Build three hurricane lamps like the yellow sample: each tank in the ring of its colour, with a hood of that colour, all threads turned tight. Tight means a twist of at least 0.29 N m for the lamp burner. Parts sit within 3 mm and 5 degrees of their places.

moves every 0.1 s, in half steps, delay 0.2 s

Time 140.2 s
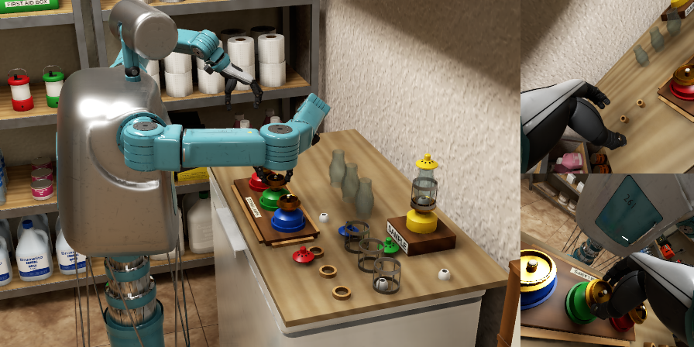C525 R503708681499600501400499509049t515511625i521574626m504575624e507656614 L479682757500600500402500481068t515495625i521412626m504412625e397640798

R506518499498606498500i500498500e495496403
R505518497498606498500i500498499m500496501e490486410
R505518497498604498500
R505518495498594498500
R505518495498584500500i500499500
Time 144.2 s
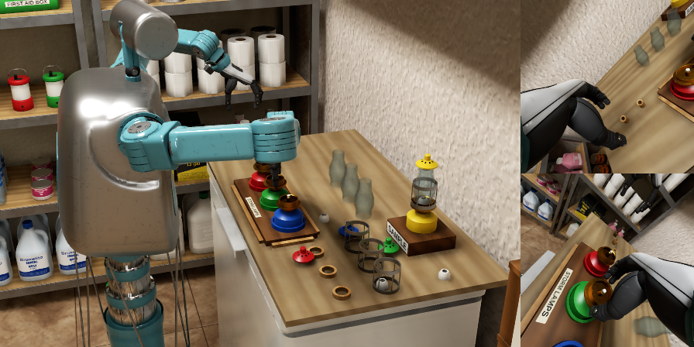C525 R503707681500600500484500599060t515509624i521584625m504584625e504646589 L479682757500600500402500481068t515495625i521412626m504412625e397641798

R498502498500402500500
R500502500500396500500
R500502500500396500500t500504500i500496500m500496500e509512594
R500502498498396500500t500505500i500494500m500495500
R502500498498404498500t500505500m500495500
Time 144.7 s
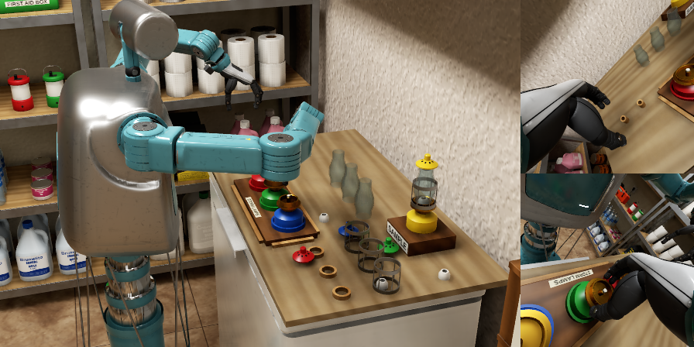C525 R503707681500600501416500554060t515509624i521584625m504584625e507655605 L479682757500600500402500481068t515495625i521412626m504412625e398641798

R502502500500440498500t500505500i500495500m500495500
R502506500t500504500i500495500m500495500
R502514498t500504500i500495500m500495500
R502518500498510498500t500501500i500500501m500499500e499500494
R502520500498546498500t501514498i500493499m500496499e504500460
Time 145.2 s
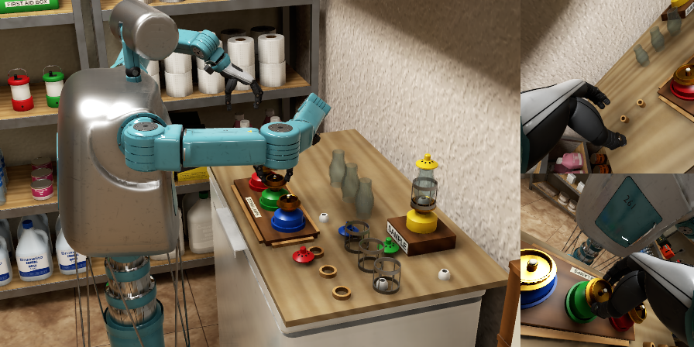C525 R503707681499600501400499503047t515515624i521577625m504577626e506656617 L479682757500600500402500481068t515495625i521412626m504412625e398641798

R502518500497582496500t502527494i499486497m500492498e505502424
R504518499497602496500t502534491i499480495m500489498e501502404
R504518499498606498500e493496405
R502518500498606498500t503533491i499478495m500489498e489486413
R502518500498604498500e487472427
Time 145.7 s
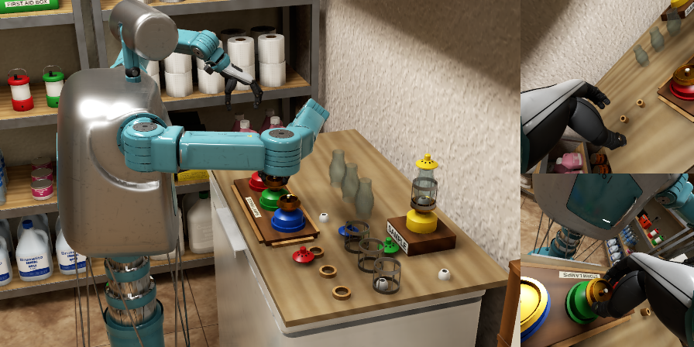C525 R503708681500600501418499557044t515517624i521576625m504575624e507655600 L479682757500600500402500481068t515495625i521412626m504412625e397641798

R502518502498594500500e490458449
R502518500498584500500e492450469
R502518500498578500500e494462481
R500518500498574500500e497502486
R502518500498572500500e501530494
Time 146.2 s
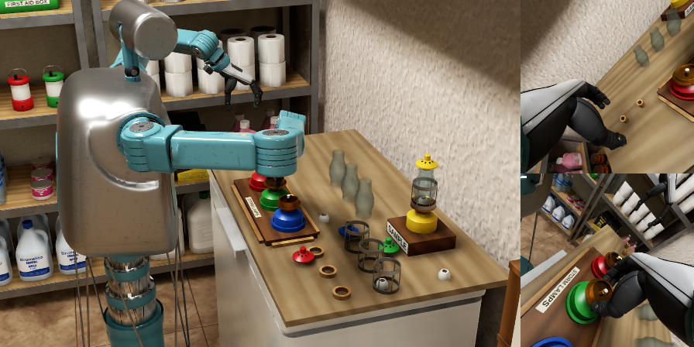C525 R503708681500600501481500598044t516516624i521576625m504574624e504646588 L479682757500600500402500481068t515495625i521412626m504412625e397641798

R502518500498578500500e504534509
R502518500498590500500
R504518501498598500500
R504518501498604502500e516522572
R504518499498606502500e514518591
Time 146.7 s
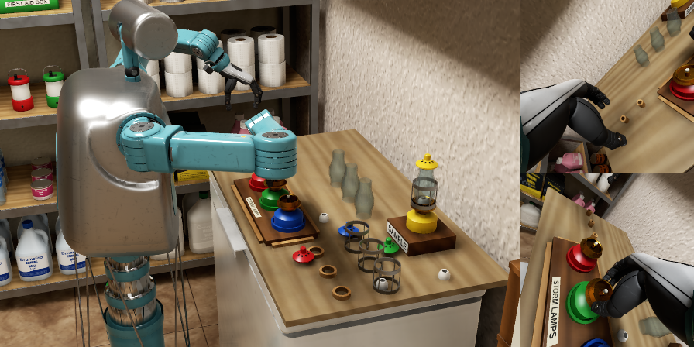C525 R503708682501600501549499587044t516516624i521576625m504574624e505649589 L479682757500600500402500481068t515495625i521412626m504412625e397640798

R504518499498606500500e508524602
R504518499498606500500e502518604
R502518500498604502500e494484605
R502516500498586502500e491464586
R502516500498548500500e493478546
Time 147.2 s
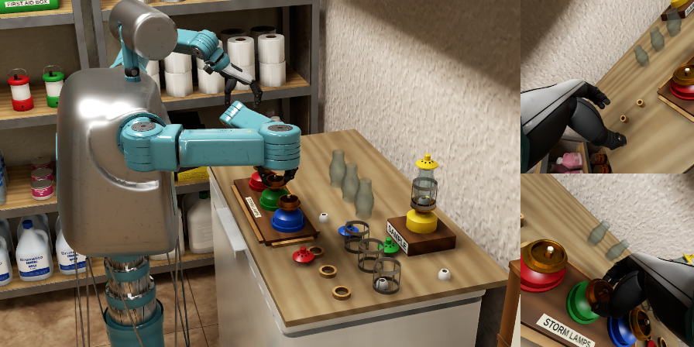C525 R504708682500600501600499503044t514516624i521575625m504574624e507651616 L479682757500600500402500481068t515495625i521412626m504412625e398641798

Re497498517
hold
hold
R502506500t503527494i500483497m500492499e500492498
R502496500t501511499i500494499m500497500e498480500
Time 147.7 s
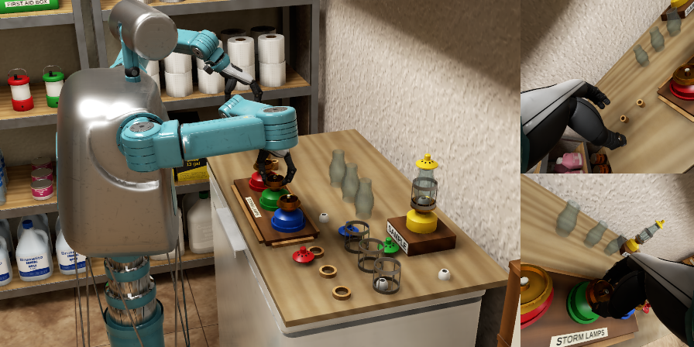C525 R504708682501600500596499474044t514516624i521575625m504574624e506647622 L479682757500600500402500481068t515495625i521412626m504412625e398641798

R502494500t500499500i500501500m500500499e498478500
R502494500502494500500t500498500m500501500e499478494
R500494502502458500500t500498500i500502500m500501500e502476469
R500498500500420500500t500498500i500503500m500502500
R498500498500400502500t500495500i500505500m500505500
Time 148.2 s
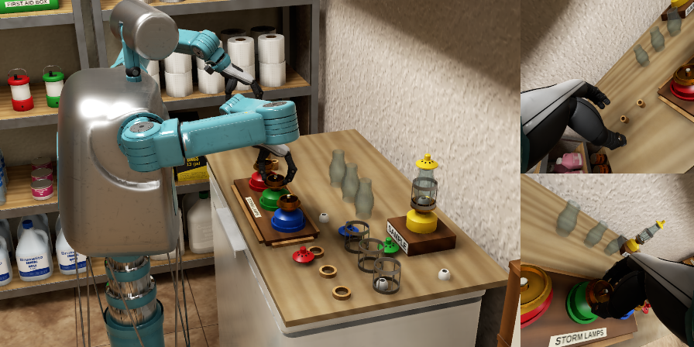C525 R504708682500600500597500475047t514514624i521576625m504576624e505643622 L479682757500600500402500481068t515495625i521412626m504412625e397641798

R498500500500396502500t500494500i500507500m500508501
R498500500500396500500t501496500m500506501
R498500500502396500500t501499500
R498500498502400502500t501501500e486494419
R498502498500404502500
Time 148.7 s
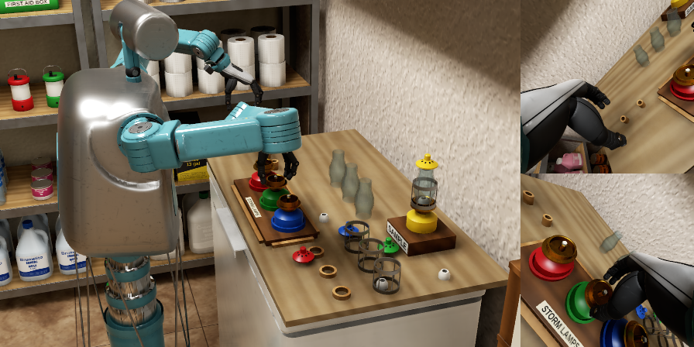C525 R504707682500600499584501555060t514508624i521583626m504583625e506641601 L479682757500600500402500481068t515495625i521412626m504412625e397641798

R498500498500412500500
R500500500502424502500
R502498500502430502500
R502500500502430500500e505540497
R500500502502428500500e509576504
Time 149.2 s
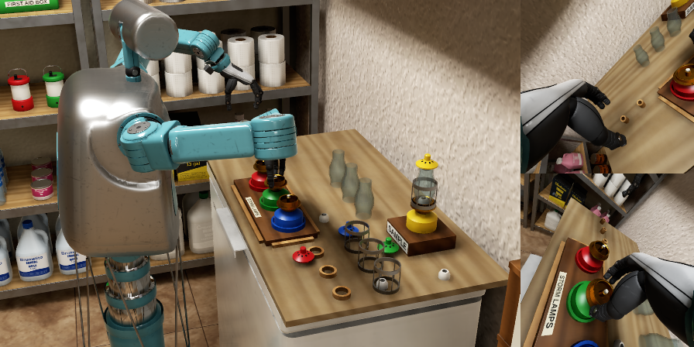C525 R503707681500600499511501599060t515509624i521584625m504584625e503638588 L479682757500600500402500481068t515495625i521412626m504412625e397641798

R500502500500424500500e510582518
R500500498500412500500
R499502496498402500500
R500500498500396500500
R500502500500396500500t500503500i500497500m500497500e508510592
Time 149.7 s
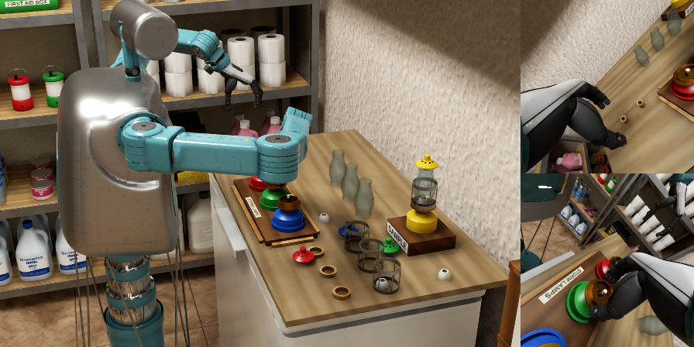C525 R503707681500600500443500582060t515509624i521584625m504584625e506655596 L479682757500600500402500481068t515495625i521412626m504412625e397640798

R500502500500396498500t500505500i500495500m500495500
R502500500498402498500t500505500
R502502500498436498500t500505500i500495500m500495500
R502504500t500499500i500495500m500495500
R502512498t500499500i500495500m500495500
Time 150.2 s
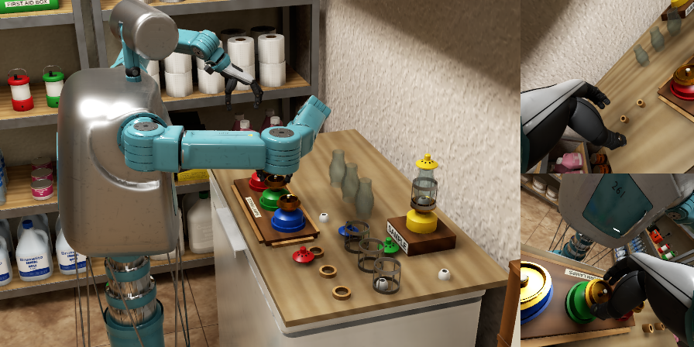C525 R503707681499600501400499508052t515513624i521580625m504579625e506657617 L479682757500600500402500481068t515495625i521412626m504412625e398641798

R500518498500506498500i500495500m500495500
R502518500500542498500i500501500m501496500e505502462
R504518499498580498500i500502500e506500425
R504518499498602498500m500497501e502500406
R504518499498606498500
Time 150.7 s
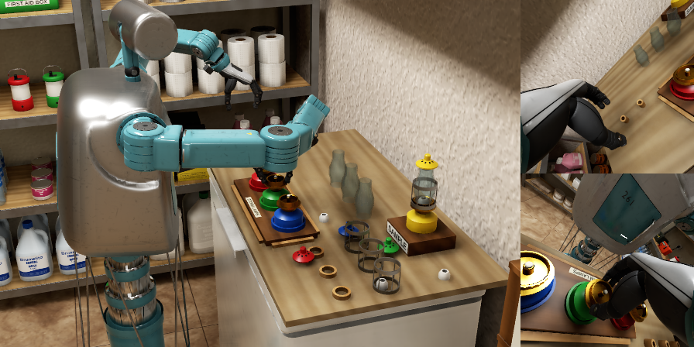C525 R503708681499600501402499522049t515511624i521575626m504574624e507657610 L479682757500600500402500481068t515495625i521412626m504412625e397641798

R505516497498606498500
R505516497498604498500
R504518497498596500500e489466443
R503518495498586500500
R503518495496582503500
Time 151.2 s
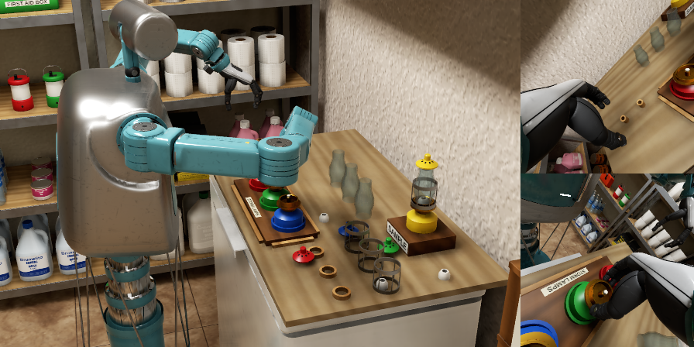C525 R503708682501600501451500587050t515511624i521577626m504574624e505654592 L479682757500600500402500481068t515495625i521412626m504412625e397641798

R501518494496580503500e495504487
R499518494496578503500e499532494
R499518494498584502500
R499518496498594502500
R499518496496602503500
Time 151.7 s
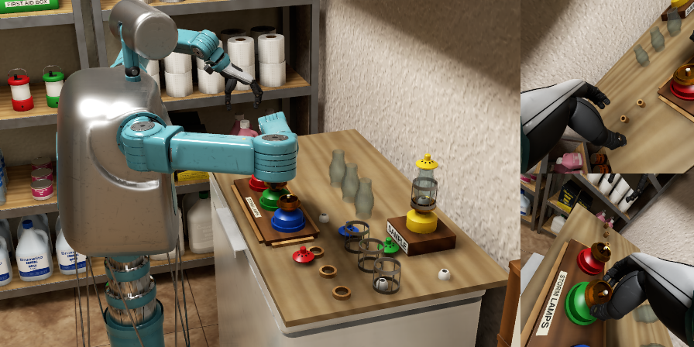C525 R504708682501600501529499596050t514511624i521577626m504574624e504652587 L479682757500600500402500481068t515495625i521412626m504412625e397641798

R499518496496604503500t501503500i500499500m500502501e516520578
R499518496498604502500t501516498i500491498m500498500e512520591
R498518498498606502500t502528495i499483496m500493499e506524603
R498516498498606502500t503535492i499480495m500490499e501502606
R498516498498604502500e494464605
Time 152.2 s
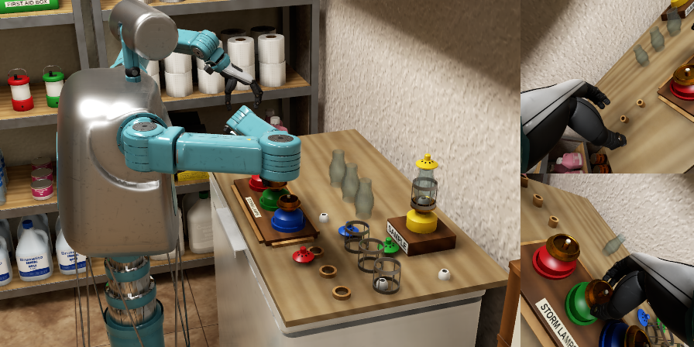C525 R504709682501600501589499545048t514512624i521575625m504574624e507655601 L479682757500600500402500481068t515495625i521412626m504412625e398641798

R498516498498578502500t505534492i499479495m501490499e493458577
R498516498498538502500e495480538
Rm501489498
R500516500500502502500
hold
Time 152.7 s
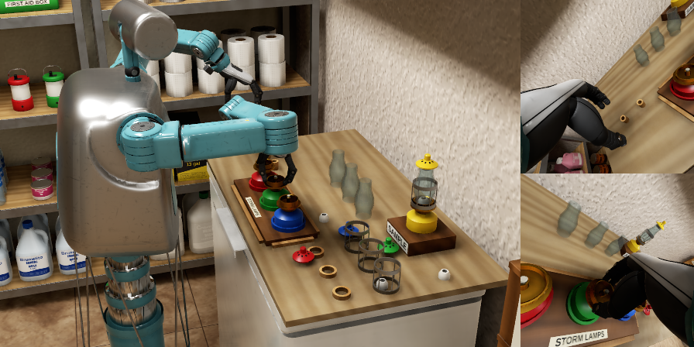C525 R504708681501600500597499475044t513515624i521575625m504574624e506649621 L479682757500600500402500481068t515495625i521412626m504412625e398641798

hold
R500506500t503524496i500485497m500493499e498494502
R498496500t501507500i500496500m500498500e500482498
R500492500t500499500i500501500m500501500e498478500
R500492502500494502500t499498500i500501500m500501500e499476496
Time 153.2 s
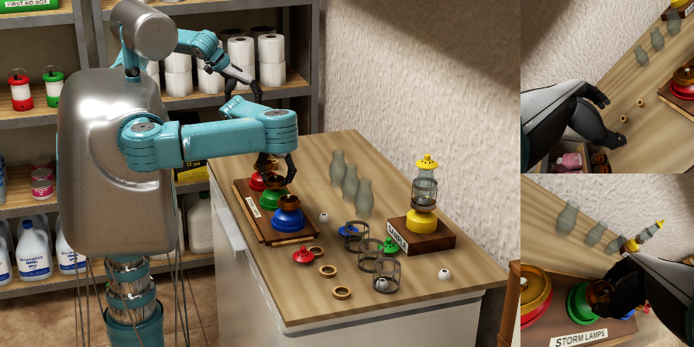C525 R504708681501600500596499474044t514515624i521575625m504574624e506647622 L479682757500600500402500481068t515495625i521412626m504412625e397641798

R500494502500458500500t500498500i500502500m500502500e504474467
R498498500500420500500t500498500i500502500m500502500
R498500498500402502500t500495500i500506500m500507500
R498502498500398502500t501495500i500507500m500508501
R498500500502396500500t501497500
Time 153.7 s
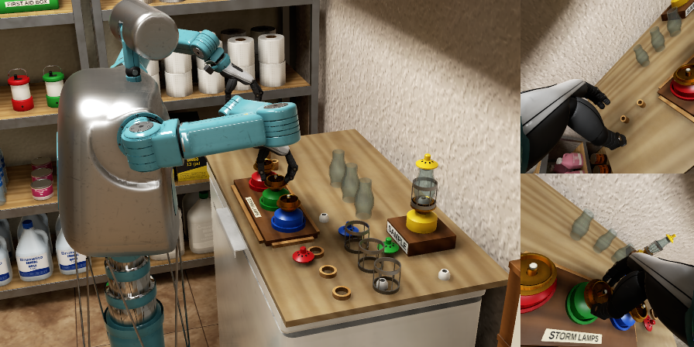C525 R504707682500600500600500502049t514512625i521577626m504576624e506643616 L479682757500600500402500481068t515495625i521412626m504412625e397641798

R498500500502396500500
R500500498500400500500t501501500
R500502498500404502500e487486444
R500500500500412502500
R500500500502422502500
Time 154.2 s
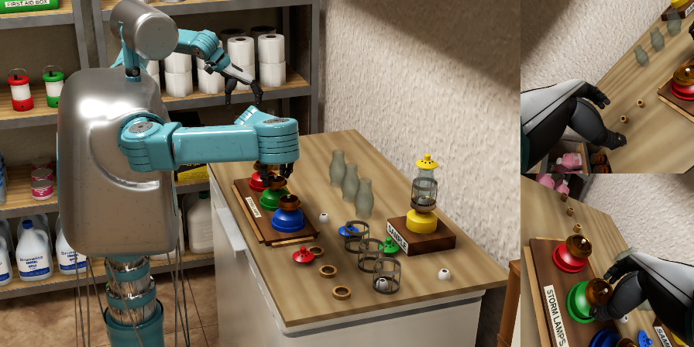C525 R503708681501600499559501581060t515508625i521584626m504584625e505643592 L479682757500600500402500481068t515495625i521412626m504412625e397641798

R502498500502428502500
R502500500502428500500e504532501
R500500502500426500500e508562509
R500502498500422500500
R500502498500412500500
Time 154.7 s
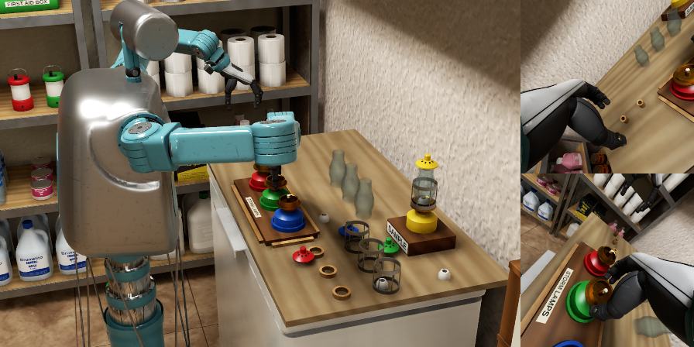C525 R503707681501600500491500600060t515509625i521584626m504584625e504642588 L479682757500600500402500481068t515495625i521412626m504412625e397641798

R500502498500402500500
R500500500500396500500
R500500500500396500500t500503500i500497500m500496500e509512594
R500502498498396500500t500505500i500495500m500495500
R502502498498404498500m500495500
